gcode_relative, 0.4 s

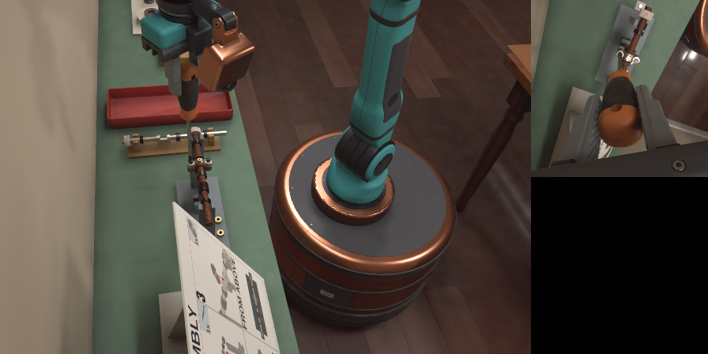R 633 212 1179, 0 -1 -100, -91 -42 0, 31. Camera 783 827 1684, -29 -59 -75, -93 36 8

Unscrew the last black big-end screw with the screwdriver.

G91 G1 X-1.0 Y-0.9 Z2.7 A-0.1 B-0.2 C-37.4 S0.2
